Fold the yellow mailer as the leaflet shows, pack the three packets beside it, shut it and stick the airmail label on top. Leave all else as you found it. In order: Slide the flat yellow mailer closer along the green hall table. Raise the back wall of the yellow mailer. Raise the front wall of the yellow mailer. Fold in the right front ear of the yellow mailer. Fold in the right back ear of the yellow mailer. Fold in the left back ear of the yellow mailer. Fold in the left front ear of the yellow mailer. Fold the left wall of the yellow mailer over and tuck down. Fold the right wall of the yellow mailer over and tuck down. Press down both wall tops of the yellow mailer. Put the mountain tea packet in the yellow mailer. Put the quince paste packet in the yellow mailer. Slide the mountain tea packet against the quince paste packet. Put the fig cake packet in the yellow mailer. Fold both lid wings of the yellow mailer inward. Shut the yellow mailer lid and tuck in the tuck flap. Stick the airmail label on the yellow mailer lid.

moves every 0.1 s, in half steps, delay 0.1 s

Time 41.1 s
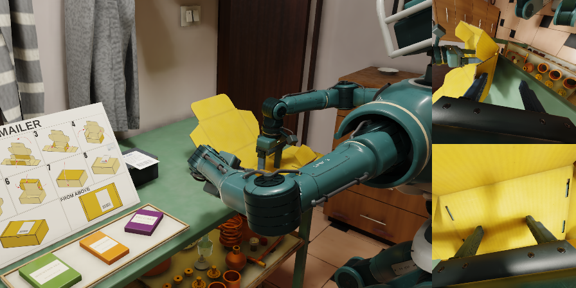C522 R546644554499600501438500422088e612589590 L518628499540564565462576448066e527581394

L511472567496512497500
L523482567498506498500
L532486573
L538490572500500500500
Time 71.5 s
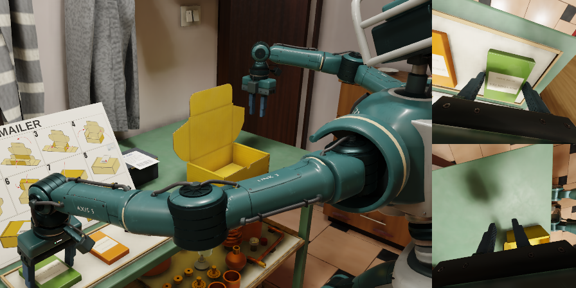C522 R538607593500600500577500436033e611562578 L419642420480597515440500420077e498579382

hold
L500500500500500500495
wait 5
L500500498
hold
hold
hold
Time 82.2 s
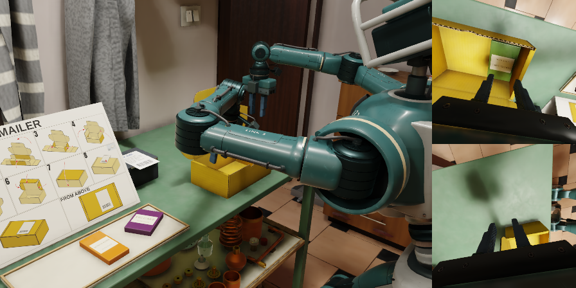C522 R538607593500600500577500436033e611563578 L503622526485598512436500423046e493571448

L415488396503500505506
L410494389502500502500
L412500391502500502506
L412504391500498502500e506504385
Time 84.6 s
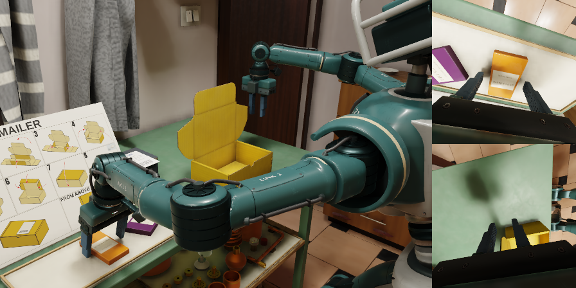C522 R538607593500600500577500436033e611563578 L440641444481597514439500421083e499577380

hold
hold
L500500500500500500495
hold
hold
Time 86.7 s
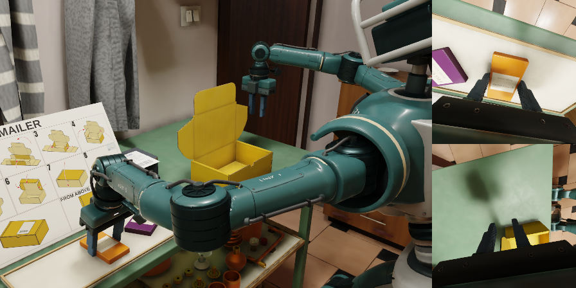C522 R538607593500600500577500436033e611563578 L440640444481597514439500421058e499577379

L527442531
L551444558
L571448582500502500500e485484530
L584456600500504500500e475480548
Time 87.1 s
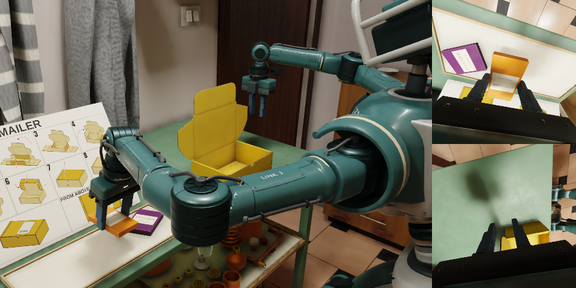C522 R538607592500600500577500436033e611562578 L449625454481597515439500421058e497574383

L590464609e471482560
L588476609e468488576
L585486606500502500500e471490582
L584496608e475486595
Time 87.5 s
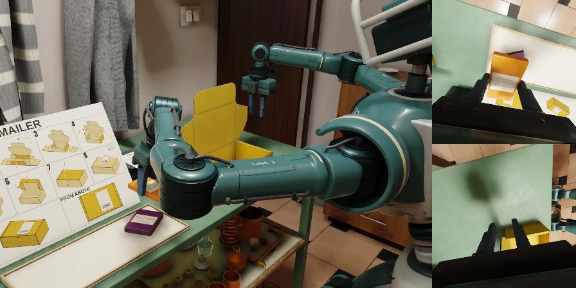C522 R538607593500600500577500436033e611562578 L466619475481597515438499422058e492571394

L586498613
L589500619502502498500
L594504624
L595504627e512492640
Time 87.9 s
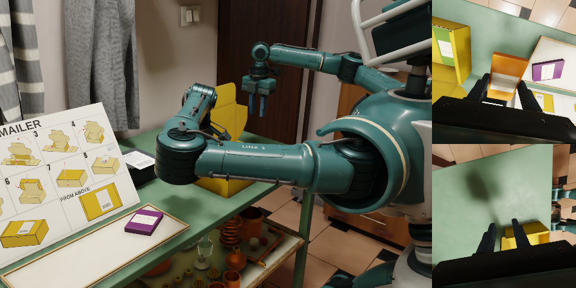C522 R538607593500600500577500436033e611563578 L485618500481597515437499422058e488569418

L594504624e526488639
L589504617e538494631
L582504610e548498620
L572502596
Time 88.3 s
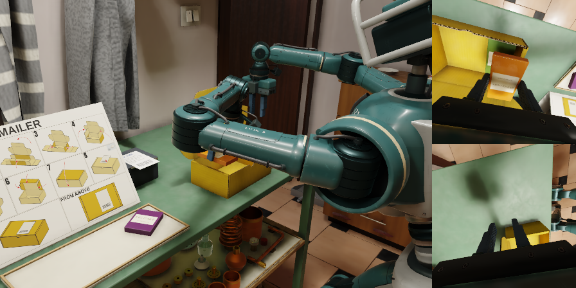C522 R538607593500600500577500436033e611563578 L506619528481597515437499422058e493568449

L559502579
L539500558
L522500536
L509500516
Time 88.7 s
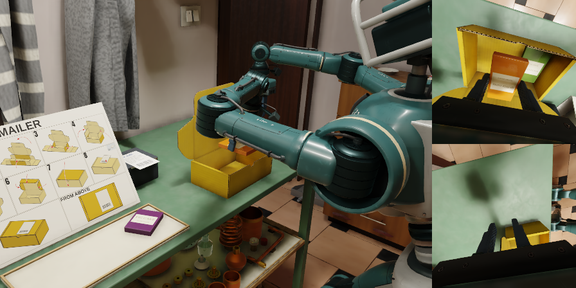C522 R538607593500600500577500436033e611563578 L520620546481597515437500422058e503568467

hold
L500500500
hold
R500502498498500502500 L500504502
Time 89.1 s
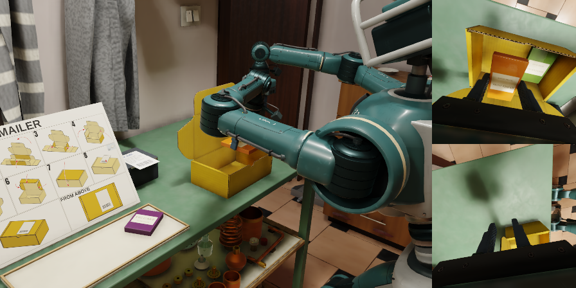C522 R538607593500600500577500436033e611563578 L521620548481597516437500423058e505568469

R502516490491500506500 L505526515
R504532478481500515500 L512552526
R509552463469500525500 L509570520
R511566449460500533500 L503574507e503532507
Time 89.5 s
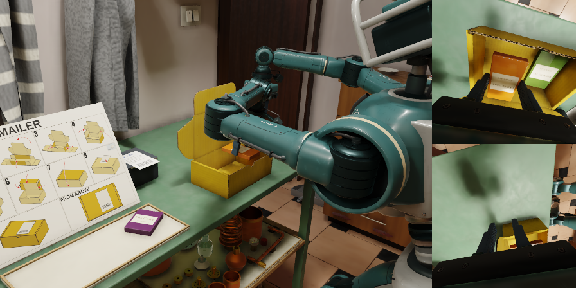C522 R539612589492599489577500436033e614566580 L523628551481597515437500423058e507572472

R512572445455500537500 L498568500
R511570447455500537500e573570511 L498554498
R509556459464500530500e556552504 L498538500
R505538470474500522500 L500524500
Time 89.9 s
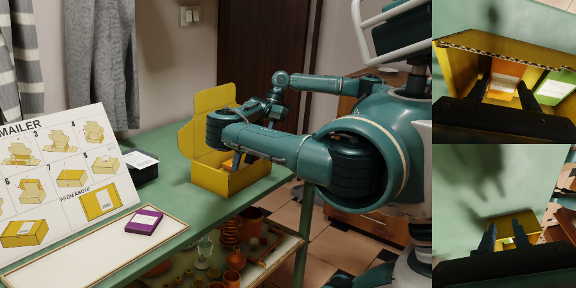C522 R541628578467585460577500436033e631581584 L522642551481597515437500423058e508579473

R503518484486500512500 L500512500
L500506498500500500513
hold
R500502500
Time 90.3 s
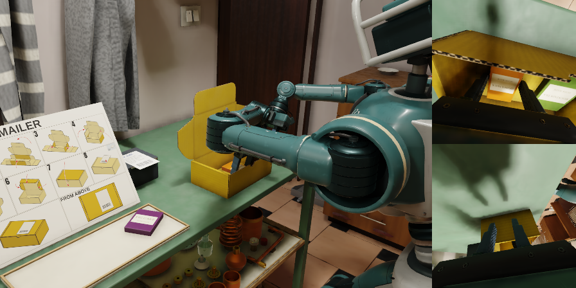C522 R541631575461579452577500437033e636586584 L522645551481597515437500423068e508580473

L500498500
hold
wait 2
R488506486 L500474500
R479514472 L498452498500500500495
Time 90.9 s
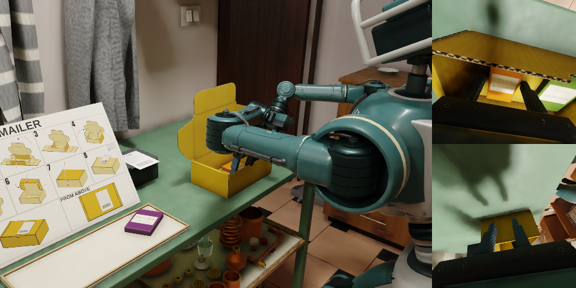C522 R541631575461579452577500437033e636586584 L522644551481597515437500423071e508581473

R479514472 L490458486
R483508479 L479478472498500500495
R488504486 L464490453
R492502490e494502499 L454496439500500498495e456490439
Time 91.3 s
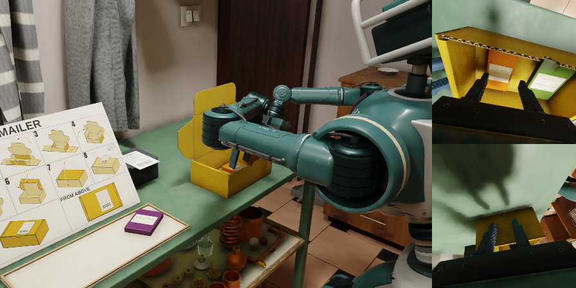C522 R537634570461579452577500437033e632588583 L520636548481597515437500423061e505577470

R493500493e496498499 L449504434495500493500
R495500495e498498500 L450512438490500490495
R497502495e500498500 L462518453492500490500
L475522469493500493495
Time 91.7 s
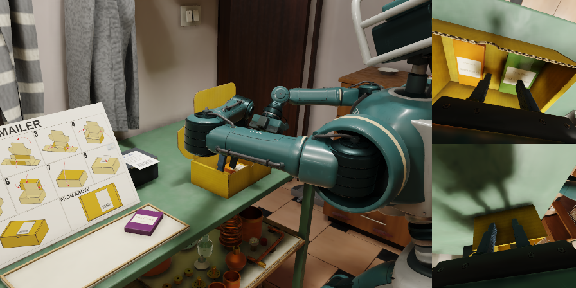C522 R535634568461579453577500437033e631588583 L509637534485598512437500423051e496576456

R498498498 L486522485495500495500
R498500498 L494524497498500498495
L500516500
L502514502
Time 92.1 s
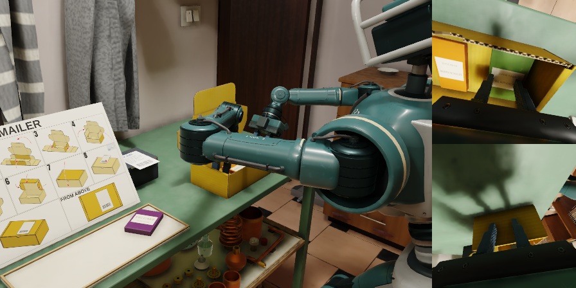C522 R535634567461579453577500436033e631587583 L506641530489599509437500423041e494578453

L505514507
L510514512
L517514519
L519514520
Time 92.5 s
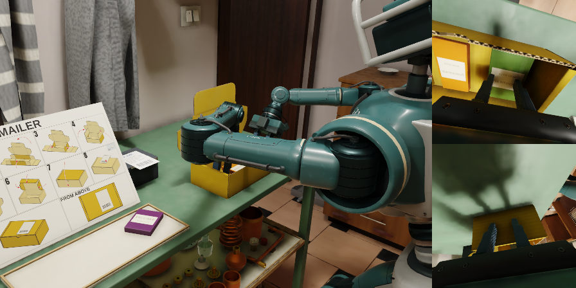C522 R535634567461579453577500436033e631588583 L507641531489599509436500423041e495579454

L515514517
L506514509
L505512507
R500500502 L505504505
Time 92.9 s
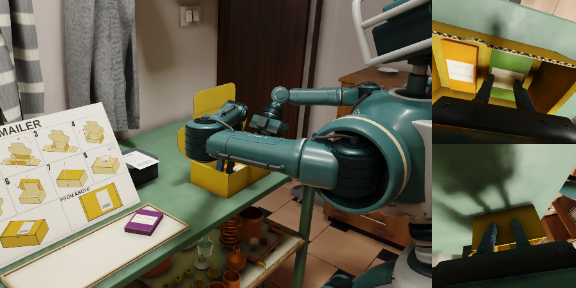C522 R535634567461579453577500436033e631588583 L509641534489599509437500423040e497579457

R505496509 L506478503
R513490519 L504444503502500502503
R522476534505500497500 L496416497503500505500
R525460551512500490500 L490412486505500505511e491448480
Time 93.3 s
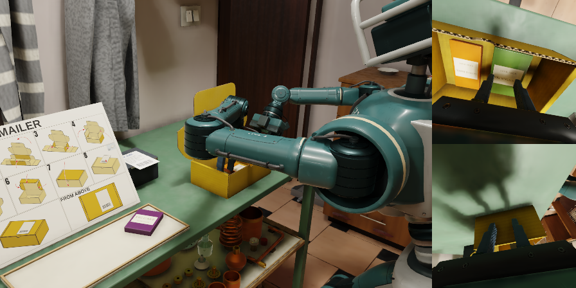C522 R537633569461579453577500437033e632587583 L510635535489599509436500423043e497576458

R517438574531498475500 L470438462505500505500
R508420593550498460500 L446470438503500505513
R498414591557500453500e410404482 L422486413503500505500
R496420582557500455500 L408490398503498505513
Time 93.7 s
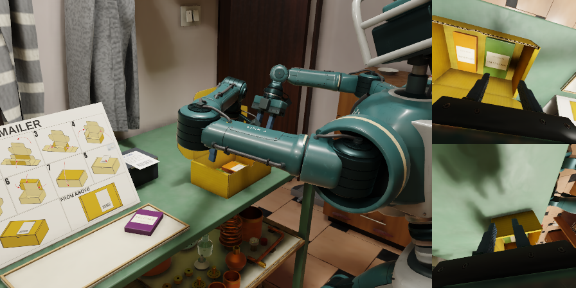C522 R541620585476593471578500437033e626576583 L503622527485598513436500423063e492569447

R497444554540500468500 L409494395503498505500
R498474524519500485500 L413502397501494504514
R500494510507500495500 L409512397500480502500e500504398
L405522394500466500514
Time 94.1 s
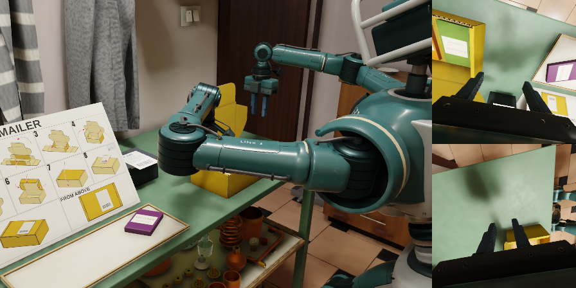C522 R540608597499600499578500437033e613563579 L483620504481597515438500421085e487570421

R498500500 L407528394500456500500
L414532402500452500513
L434528423500460500500
L454520447498472500500e507502473
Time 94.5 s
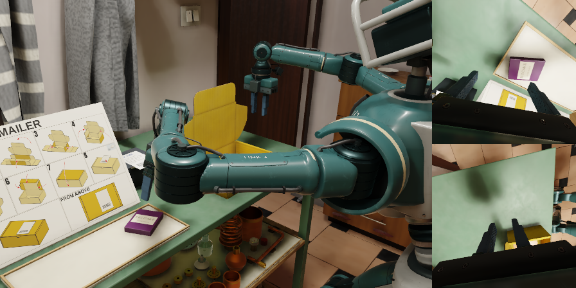C522 R540607597500600500578500437033e612564578 L463626481478597509465501406108e489573402

L478510476498486500500
L493504493500496502500
L500502500
hold
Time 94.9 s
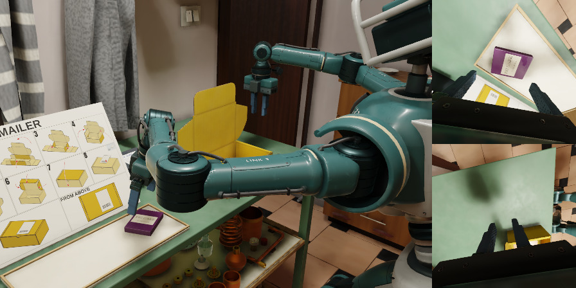C522 R540608597500600500578500437033e612563578 L457629474477597505478500402110e490574399

hold
hold
L506526489
L510552479
L507558483
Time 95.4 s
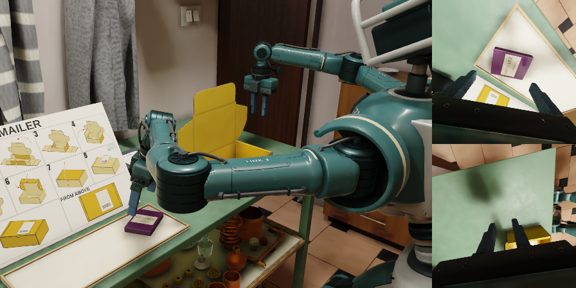C522 R540608597500600500578500437033e612563578 L457631473476597505478500403110e491574398

L501546494
L500532500
L500522502
L500512500
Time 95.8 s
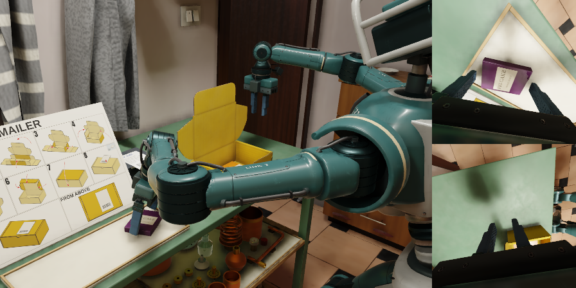C522 R540607597500600500578500437033e612563578 L458642471476597505478500403110e491578397

hold
hold
L500500500500500500495
hold
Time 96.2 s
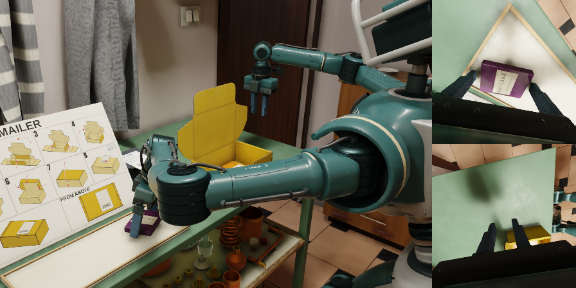C522 R540607597500600500578500437033e612563578 L458643471476597505478500403106e491578396

L500500500500500500495
hold
L500500500500500500495
hold
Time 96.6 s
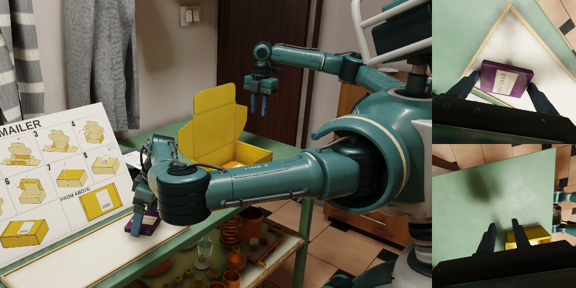C522 R540607597500600500578500437033e612563578 L458643471476597505478500403096e491578396

L500500500500500500495
hold
L500500500500500500495
hold
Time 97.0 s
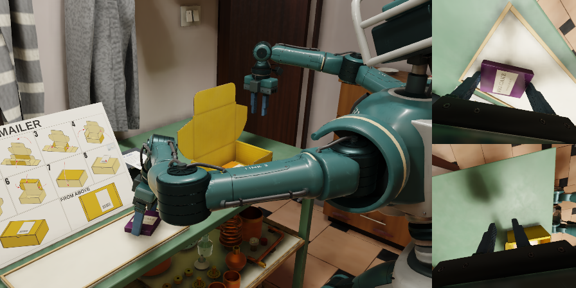C522 R540607597500600500578500437033e612563578 L458643471476597505478500403090e491578396

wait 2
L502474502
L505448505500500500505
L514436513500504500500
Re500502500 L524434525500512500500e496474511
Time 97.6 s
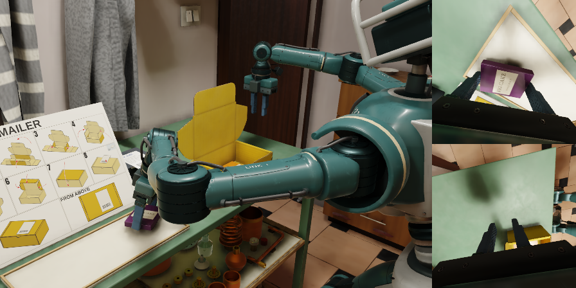C522 R540607597500600500578500437033e612563578 L459638471476597505478500403090e491577396

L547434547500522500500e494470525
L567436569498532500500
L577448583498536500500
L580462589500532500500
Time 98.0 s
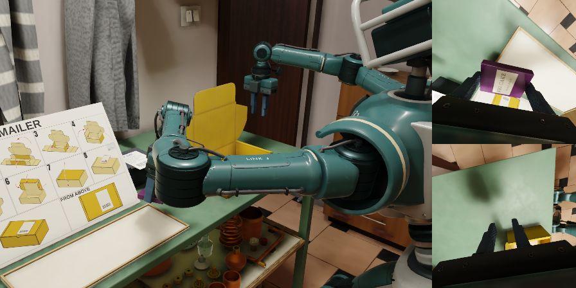C522 R540607597500600500578500437033e612564578 L471622484478597510459500409090e489570406

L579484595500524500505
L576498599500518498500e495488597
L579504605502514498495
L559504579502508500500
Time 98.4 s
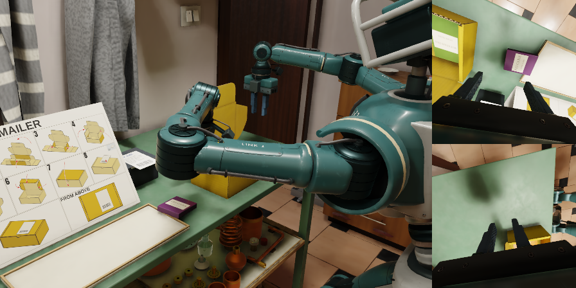C522 R540607597500600500578500437033e612564578 L486618502480597513445499417086e488568421

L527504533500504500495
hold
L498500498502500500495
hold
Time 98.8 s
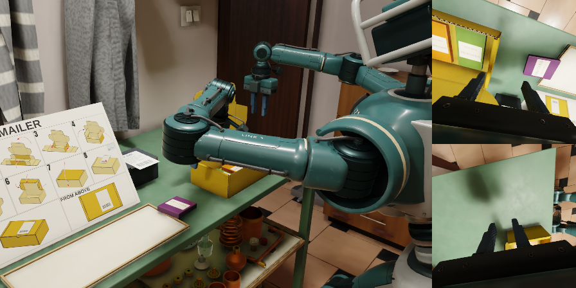C522 R540608597500600500578500437033e612563578 L494619512480597514441500419075e488568432

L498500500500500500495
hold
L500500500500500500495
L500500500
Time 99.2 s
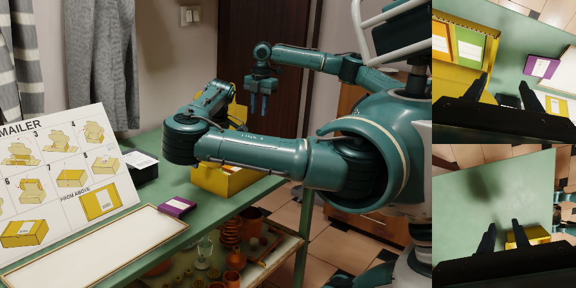C522 R540607597500600500578500437033e612563578 L493619512480597514441500419065e488568432

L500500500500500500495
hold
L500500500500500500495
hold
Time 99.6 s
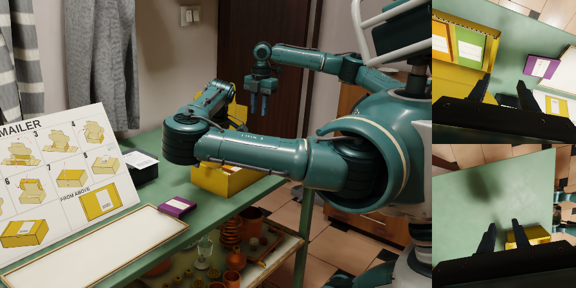C522 R540607597500600500578500437033e612563578 L493619512480597514441500419055e488568432

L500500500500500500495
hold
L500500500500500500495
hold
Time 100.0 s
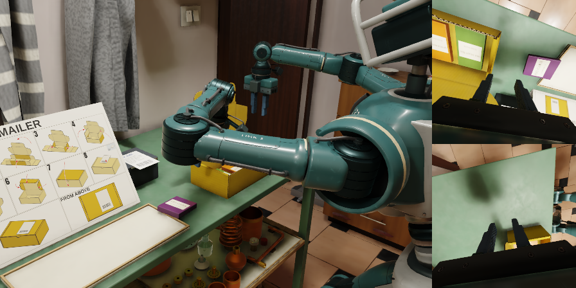C522 R540607597500600500578500437033e612563578 L493619512480597514441500419041e488568432

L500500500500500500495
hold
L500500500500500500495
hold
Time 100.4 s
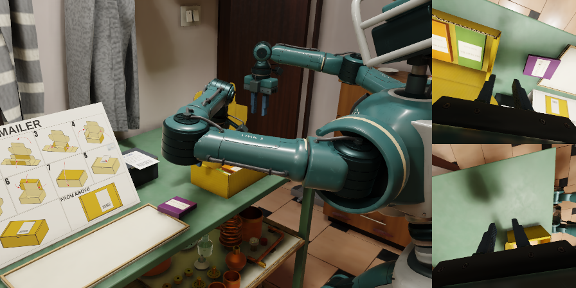C522 R540607597500600500578500437033e612563578 L493619512480597514441500419035e488568432

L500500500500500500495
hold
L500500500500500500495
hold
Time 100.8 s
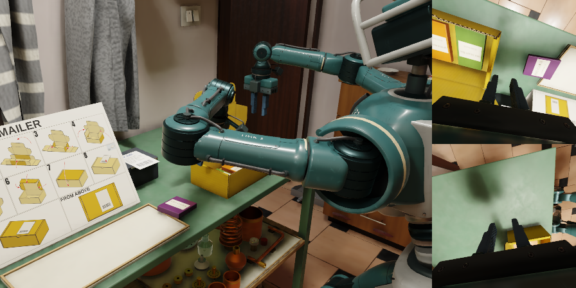C522 R540607597500600500578500437033e612563578 L493619512480597514441500419025e488568432

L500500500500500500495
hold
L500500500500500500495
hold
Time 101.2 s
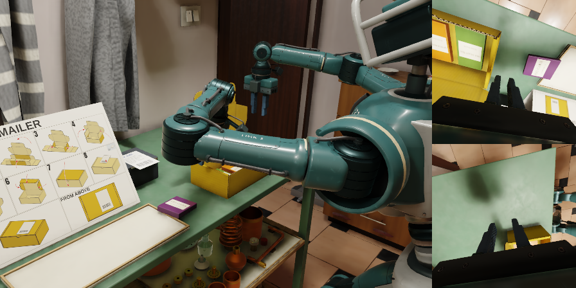C522 R540607597500600500578500437033e612563578 L493619512480597514441500419015e488568432

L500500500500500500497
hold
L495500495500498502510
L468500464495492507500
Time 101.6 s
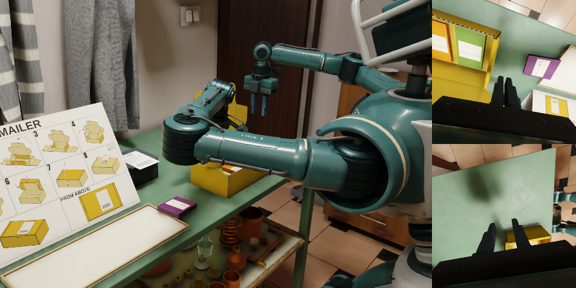C522 R540607597500600500578500437033e612563578 L493619512480597514441500419005e488568432

L442500435488488512520
L449500442490490508500
L469500466495494505520
L483500479495496505500
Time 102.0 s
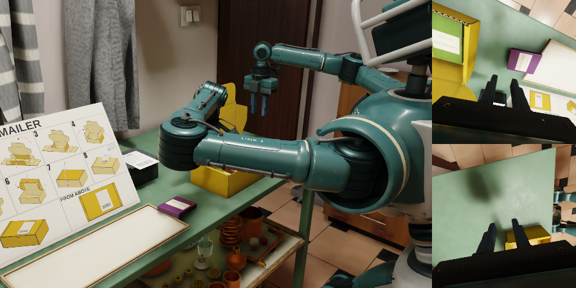C522 R540607597500600500578500437033e612563578 L484619502474596507447492415029e488568425

L487500483495496503521
L488500486498496502500
L490500488500498502521
L492500490498498502500
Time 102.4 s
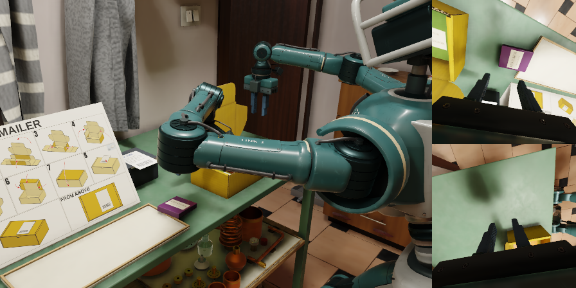C522 R540607597500600500578500437033e612563578 L481619498471596504450488414059e488568422

L491500492498498502520
L493500493
L494498491500498502520
L492498490498498502500
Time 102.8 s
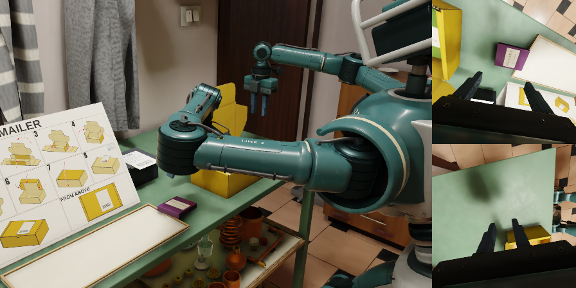C522 R540608597500600500578500437033e612563578 L479619496470595502451487414088e488568421

L491506492498498502508e501494496
L491542492498498502500
L492570490
L493554493500500502500
